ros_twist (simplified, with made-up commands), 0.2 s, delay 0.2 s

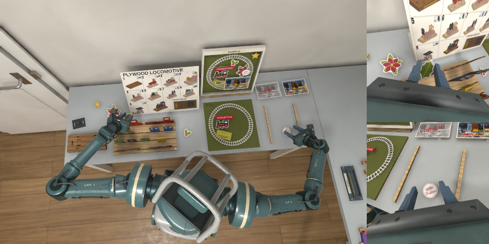R 509 -516 54, 53 47 -71, 66 -75 1, 55. L 395 404 153, 69 -15 -71, -22 -98 0, 31. Base. Camera 40 20 1398, 29 6 -96, 18 -98 -1

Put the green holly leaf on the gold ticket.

right_twist: {linear: {x: 0.000, y: 0.000, z: 0.000}, angular: {x: 0.00, y: 0.00, z: 0.00}}
right_gripper: {position: 0.055}
left_twist: {linear: {x: 0.020, y: -0.246, z: 0.003}, angular: {x: 0.01, y: 0.00, z: -0.51}}
left_gripper: {position: 0.026}
cmd_vel: {linear: {x: 0.000, y: 0.000}, angular: {z: 0.00}}
